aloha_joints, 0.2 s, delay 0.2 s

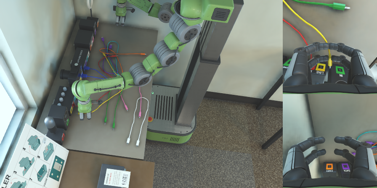R joints 11 -24 64 69 126 141 25, 443 -267 74, 0 0 -100, 0 100 0, 21, tips 18 -18 131, 18 18 131, -18 18 131, -18 -18 131. L joints 32 24 15 64 134 131 20, 518 458 43, 1 -3 -100, -16 99 -3, 0, tips 18 2 130, 18 -8 129, -18 -10 129, -18 11 129. Torso joints 692. Base. Camera 238 1164 1337, 0 -57 -82, -99 -11 8
[0.552, 0.427, 0.263, 1.121, 2.340, 2.286, 0.358, 0.00, 0.018, 0.002, 0.130, 0.018, -0.008, 0.129, -0.018, -0.010, 0.129, -0.018, 0.011, 0.129, 0.192, -0.418, 1.115, 1.212, 2.194, 2.453, 0.431, 0.17, 0.018, -0.018, 0.131, 0.018, 0.018, 0.131, -0.018, 0.018, 0.131, -0.018, -0.018, 0.131, 0.692, 0.000, 0.000, 0.000]

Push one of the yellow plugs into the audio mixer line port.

[0.608, 0.281, 0.458, 1.110, 2.225, 2.670, -0.079, 0.00, 0.018, -0.018, 0.112, 0.018, 0.020, 0.104, -0.018, 0.020, 0.104, -0.018, -0.019, 0.104, 0.192, -0.416, 1.114, 1.211, 2.195, 2.452, 0.431, 0.16, 0.018, -0.018, 0.131, 0.018, 0.018, 0.130, -0.018, 0.018, 0.130, -0.018, -0.018, 0.130, 0.692, 0.000, 0.000, 0.000]
